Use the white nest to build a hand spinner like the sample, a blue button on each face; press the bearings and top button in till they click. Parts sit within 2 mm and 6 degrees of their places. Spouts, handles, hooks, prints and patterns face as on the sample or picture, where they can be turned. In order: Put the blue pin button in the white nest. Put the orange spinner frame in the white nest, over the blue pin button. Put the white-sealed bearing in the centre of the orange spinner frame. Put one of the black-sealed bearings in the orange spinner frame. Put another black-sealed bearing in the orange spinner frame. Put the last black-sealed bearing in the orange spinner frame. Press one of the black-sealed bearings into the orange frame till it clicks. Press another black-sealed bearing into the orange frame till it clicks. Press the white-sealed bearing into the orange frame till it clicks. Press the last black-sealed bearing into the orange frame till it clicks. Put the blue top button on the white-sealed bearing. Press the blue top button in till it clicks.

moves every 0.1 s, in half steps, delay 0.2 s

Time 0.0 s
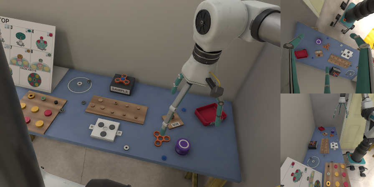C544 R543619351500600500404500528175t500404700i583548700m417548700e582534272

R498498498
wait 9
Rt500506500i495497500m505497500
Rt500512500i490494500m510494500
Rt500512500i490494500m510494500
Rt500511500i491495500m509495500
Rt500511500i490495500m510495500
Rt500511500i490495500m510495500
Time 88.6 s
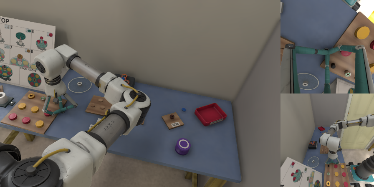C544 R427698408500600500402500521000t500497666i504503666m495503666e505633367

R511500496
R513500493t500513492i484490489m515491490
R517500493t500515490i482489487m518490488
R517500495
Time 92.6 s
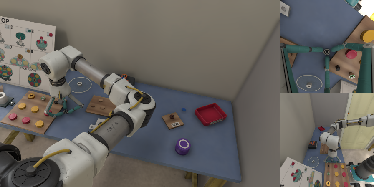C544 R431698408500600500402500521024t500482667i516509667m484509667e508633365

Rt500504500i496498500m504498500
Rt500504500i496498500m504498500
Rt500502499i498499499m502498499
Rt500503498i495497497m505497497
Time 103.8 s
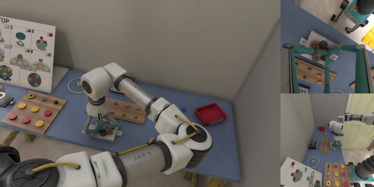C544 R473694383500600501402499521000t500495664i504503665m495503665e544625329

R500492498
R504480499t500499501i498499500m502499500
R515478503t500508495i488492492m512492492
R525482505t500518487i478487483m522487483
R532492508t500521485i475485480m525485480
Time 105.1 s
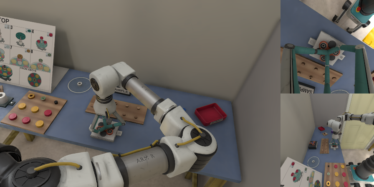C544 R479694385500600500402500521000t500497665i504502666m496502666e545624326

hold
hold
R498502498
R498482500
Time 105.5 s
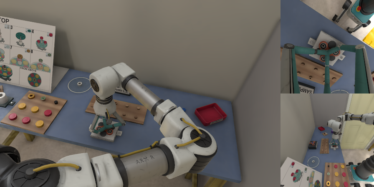C544 R479694385500600501402499521000t500497664i504502665m496502665e545624326

R500476510
R502474522
R504486532
R504500534
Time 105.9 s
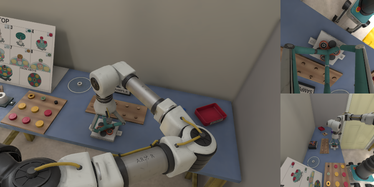C544 R480692386500600500402500521000t500496665i504502665m496502666e545624327

R503510524
R500516512
R499520504
R498522500t500517488i478488484m522488484e503502495
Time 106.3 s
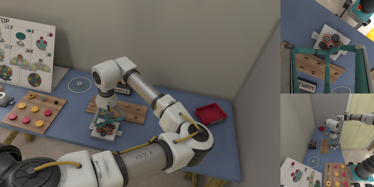C544 R481692391500600500402500521000t500496665i504502665m496502666e544624329

R498522498t500512492i483491490m517491490
R500526498t500518487i476487483m524487483
R500528498
Rt500519488
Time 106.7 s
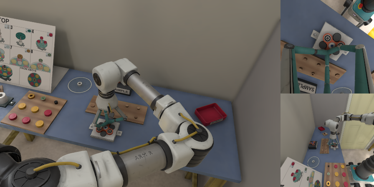C544 R481694392500600501402500521000t500496664i504502665m496502665e544624329

hold
hold
R500504498t500516490i479488486m521488486
R500486498t500503497i492496495m508496495
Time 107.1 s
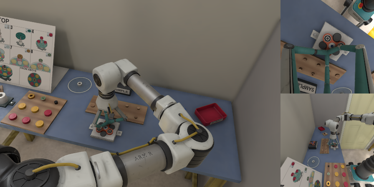C544 R481694392499600501402499521000t500496664i504502664m496502665e544624329

R502478498501500496500t500488502i508505501m492505501
R504470499509498494500t500482503i514509502m486509502
R518464501519492490500i514508503
R540460507526488485500
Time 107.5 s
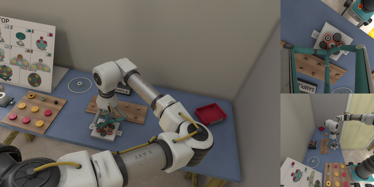C544 R481693392500600500402500521000t500494664i505502665m495502665e544624329

R568460514529486482500
R592462521533486480500
R609470526532486478500
R619476528532486478500
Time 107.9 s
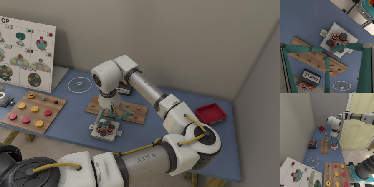C544 R489687395508598516401506515030t500478667i519510667m482511667e549619321

R624482529532486476500
R624486529530486476500e522480404
R624490531524486477500
R624494533517488481500
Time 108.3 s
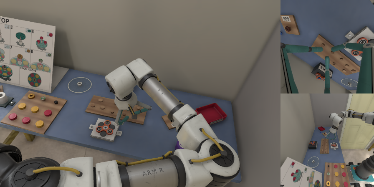C544 R508683400517593533402515509030t500478667i519510668m482511667e553616309

R625498535507488484500
R625502535500488488500
R623504536492488489500
R623510536488490492500
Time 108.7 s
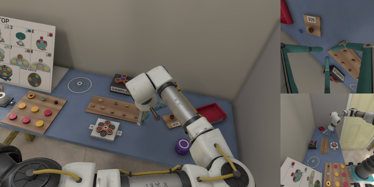C544 R533682408525586544404526503030t500478667i519510668m482511667e555614296

R619516536486490492500
R613522536486490492500
R596524533486488492500e495502536
R575526529486488492500e493504540
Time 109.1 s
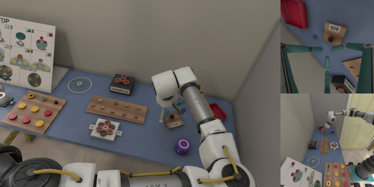C544 R554684414526588540405530495030t500478667i519510668m482511667e555615299

R549524521489490494500
R525520514491492496500
R509510506
hold
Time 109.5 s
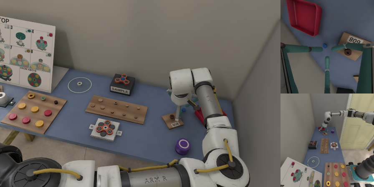C544 R566689418526590535406532487030t500478667i519510668m482511667e554615304

hold
R498498498500500498500
hold
hold
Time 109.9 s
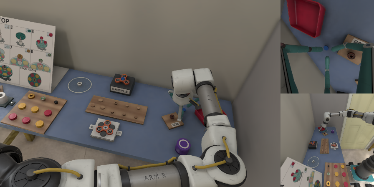C544 R568690419527591533407533484030t500478667i519510668m482511667e553616306

hold
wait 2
R505510507488500510500
R511524514474500521500
R514530520464500527500
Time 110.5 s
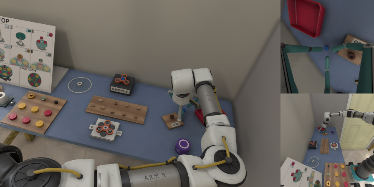C544 R568690419527590533407534484030t500478667i519510668m482511667e553616306

R512530520463500529500
R507522513463500529500
R501518506465500529500
R496512501475500521500
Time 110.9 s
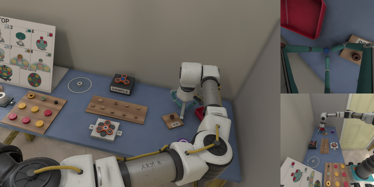C544 R569696421512598514403514479030t500478667i519510668m482511667e547618324

R495506497
hold
hold
hold
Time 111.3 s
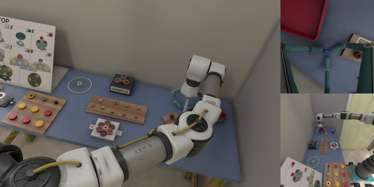C544 R569699420500600500402500478030t500478667i519510668m482511667e542619334

Rt500502500i497499500m502499500
Rt500504501i495498500m504498501
hold
Rt500505500i496497500m504497500
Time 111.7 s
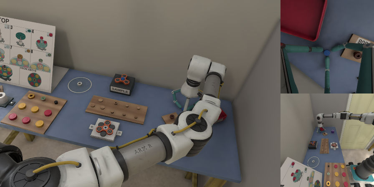C544 R569699420500600500402500478026t500480667i516509668m484510667e542619334

Rt500505500i496497500m504497500
Rt500505500i496497500m504497500
Rt500501500i499500499m501499499
Rt500502498i497499497m503498497
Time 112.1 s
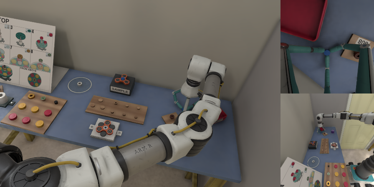C544 R569699420500600500402500478017t500484668i513507668m487507668e542619334

hold
Ri497498499
R498498498m503499499
hold
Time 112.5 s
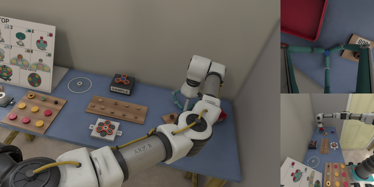C544 R569699420500600500402500478017t500484667i512507667m487507667e542619334

hold
R495490497502500498500
R491482496507500495500
R478466490517500491500
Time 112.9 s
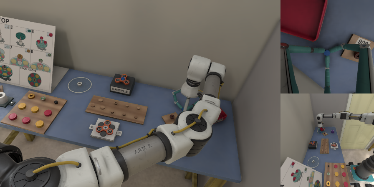C544 R569699420500600500402500478017t500485667i512507667m487508667e542619334

R460454483524500487500
R434446472530500484500
R407446461532500484500
R387452454533500483500
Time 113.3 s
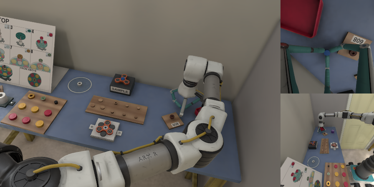C544 R565694419506599510403508478017t500485667i512507668m487508667e547618325

R377458450534498483500
R372466449532498484500
R370472447530498484500
R370478447526500487500t500501500i497499498
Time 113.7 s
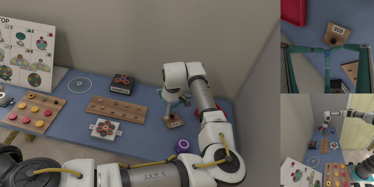C544 R548686414517594529404523482017t500485667i512507668m487508667e553615307

R370480449519500490500
R371484451e501498504
R371488451500500502500e497500525
R373492451487500509500e491502549
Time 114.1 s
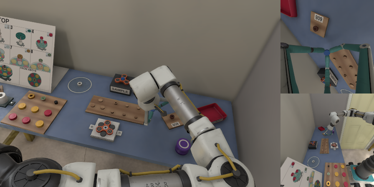C544 R525682405524587543407533486017t500484667i512507667m487508667e555614299

R373496451478500512500e488504565
R375502453470498516500e482506577
R375508453467498517500
R381516453465500519500
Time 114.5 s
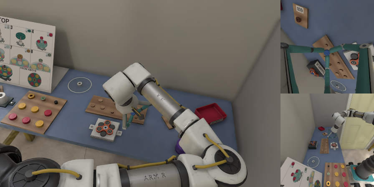C544 R506681397520591537405528484017t500484667i512507667m487508667e553614306

R390524458465500519500
R412532468467500519500
R434536476467500519500
R462532485470500516500
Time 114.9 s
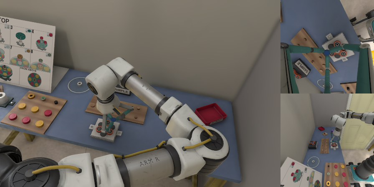C544 R484686388509598516403512479017t500484667i512507667m487508667e548618323

R480522494476500515500i498499499m502498499
R493512497
hold
hold
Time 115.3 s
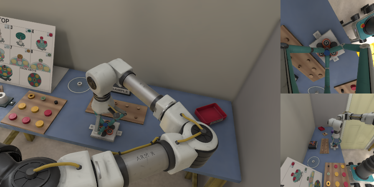C544 R479691385501600501402502478017t500484667i512507667m487507667e545621327

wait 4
R498502500
R498508500
R498510500
R498508498
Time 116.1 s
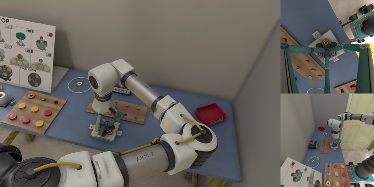C544 R479691385500600500402500478017t500484667i512507667m487507667e545622327

R498504498
R498502498
hold
hold
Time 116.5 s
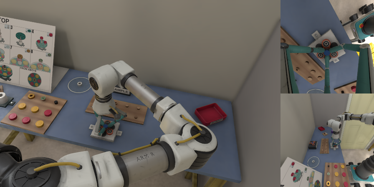C544 R479693385500600500402500478017t500484667i512507667m487507667e545623327

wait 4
Ri499499499m501499499
Rt500501500i499500500m501500500
Rt500499500i501501500m499501500
Rt500498500i502501500m498501500
Rt500497500i502501500m498501500
Rt500497500i503501500m497501500
Rt500497500i504503500m496502500
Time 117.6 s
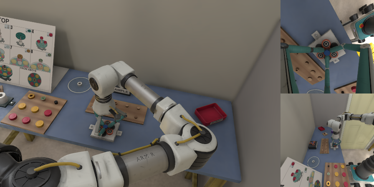C544 R479693385500600500402500478020t500483667i513508667m486508668e545623327

Ri504502500m497502500
Rt500498500
Rt500499500
hold
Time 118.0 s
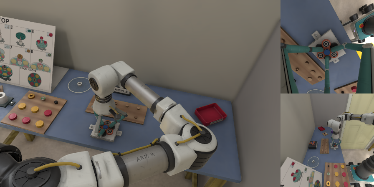C544 R479693385500600500402500478028t500479667i517510667m482510668e545623327

hold
R498490498t500505500i496498500m505498500
R498482498
R500480500t500505500i496498500m505497500
R500482500t500505500i496498500m504497500
Rt500505500i496498500m504497500
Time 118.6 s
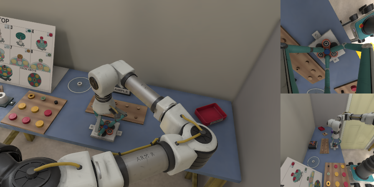C544 R479692385500600500403500478021t500483667i515509667m486509668e545622327

Rt500505500i496498500m504497500
Rt500505500i496498500m505498500
Rt500505500i496498500m505498500
Rt500505500i496497500m505498500
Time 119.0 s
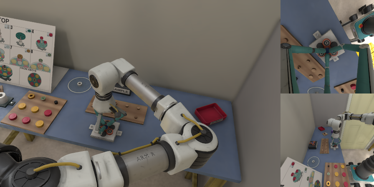C544 R479690386500600500402500478010t500489667i511506667m490505668e545622327

Rt500505500i496497500m504497500
Rt500505500i496497500m503497500
Ri496498500
Rt500503498i497499498m503498497
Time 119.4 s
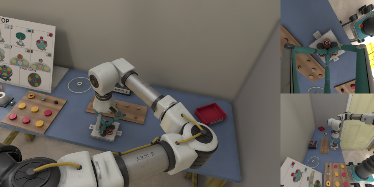C544 R479690386500600500402500478000t500495668i506503668m495503669e545622327

Rt500504497i496498497m505497496
hold
Rm505497497
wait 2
R498506498
R498514498
R498520498t500503498m504497498
R498522498
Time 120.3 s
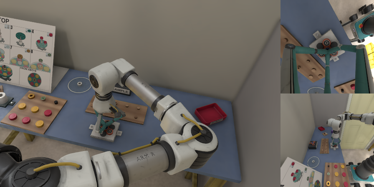C544 R479692386500600500402500478000t500496668i505503667m496504668e545622327

R498524498498500500500t500506497i493495496m508495495
R498530498t500514491i484490489m517489488e499506496
R498528498t500520486i476486482m525484481
Rt500520487m525484482
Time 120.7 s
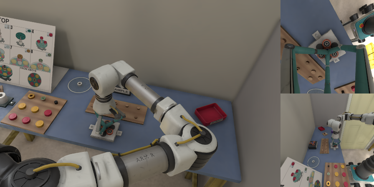C544 R479693386500600500402500478000t500497665i505503666m496504666e545623327

Ri476486484
hold
hold
R499504496t500515492i479488489m521486488
R499486496500500498500t500498506i495497504m505496504
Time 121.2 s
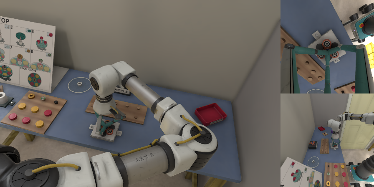C544 R479693386499600501403499478000t500498664i505503664m496504664e545622327

R499478496504500497500t500475517i518510516m484508513
R499472496509500496500t500471515i526515516m476513513
R497462493519500494500t500473511i526515513m473515513
R496452491529500494500t500485505i517510506
